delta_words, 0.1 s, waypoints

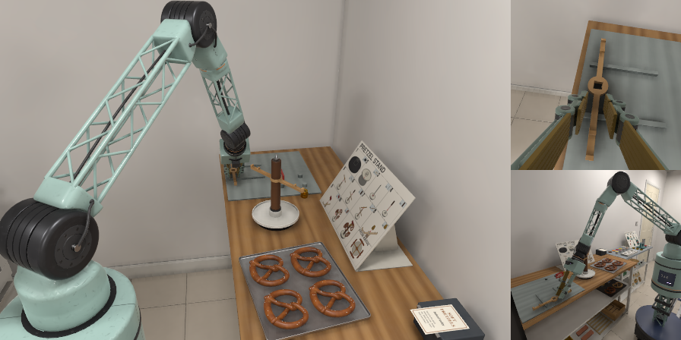R -111 820 1532, -8 80 60, 99 0 14, 32. Base. Camera 862, -1 47 88, 100 2 0

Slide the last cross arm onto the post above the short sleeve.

R right 0 tipaway 0 close 32 B500500500
